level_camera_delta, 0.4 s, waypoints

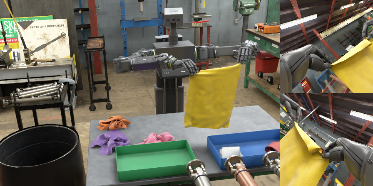R 255 509 1525, 53 61 -58, 41 -79 -46, 0, tips 16 43 104, 17 54 106, 3 39 106, -11 41 102, -23 42 92. L 496 468 1554, -36 62 -70, 30 79 54, 0, tips 13 -34 105, 21 -40 105, 3 -40 106, -10 -38 103, -24 -40 92. Base. Camera 1735, -2 37 93, 100 4 0

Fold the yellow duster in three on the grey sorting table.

R500500500t499513494i500492498m501495497l500500500 L500500500500500500501t502482493i495509496m500506497r500499500l500499500 B500500500
